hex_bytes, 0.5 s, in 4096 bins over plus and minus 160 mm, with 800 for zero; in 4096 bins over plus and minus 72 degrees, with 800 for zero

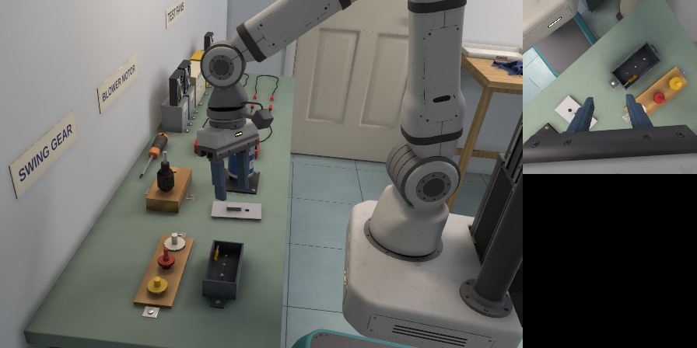R -20 451 704, 11 98 -16, -64 -5 -77, 49. Camera 589, 4 51 86, 100 -7 0

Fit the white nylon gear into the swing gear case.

70886483C74884DA1F9E3
